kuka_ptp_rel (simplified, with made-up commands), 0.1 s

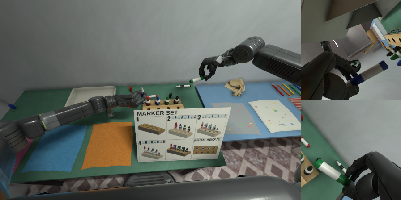R joints 90 66 -92 98 81 -52 15, 524 -325 272, 0 0 -100, 94 33 0, 14, tips 14 29 125, 24 58 125, 6 57 125, -10 43 56, -22 42 51. L joints 55 44 -85 92 4 34 -31, 476 10 217, 72 -69 -3, 69 72 -7, 13, tips 15 -32 125, 25 -59 126, 6 -61 125, -10 -43 56, -22 -42 51. Torso joints 395. Base. Head -4 52. Camera 67 -7 680, 61 -4 -79, -7 -100 0

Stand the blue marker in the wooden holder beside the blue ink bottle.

R: GRIP(0.0)
L: GRIP(0.5)
